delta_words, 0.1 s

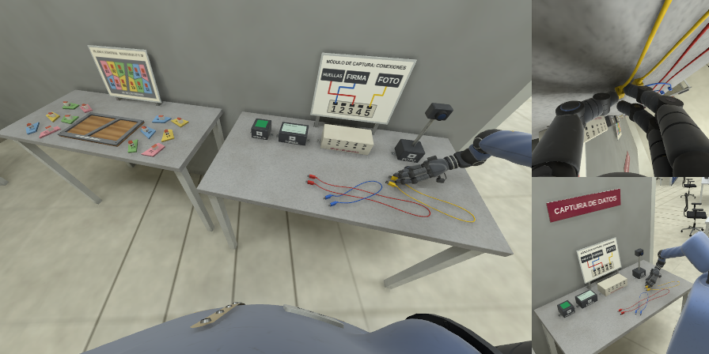R 636 709 593, -80 59 10, -40 -40 -83, 2, tips 0 -14 176, 15 15 179, -15 5 176. Base. Camera 739, -1 77 64, 100 1 0

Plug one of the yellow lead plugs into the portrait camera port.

R left 1 up 16 tipaway 0 close 2t500503499i500494498m500502501 B500500500
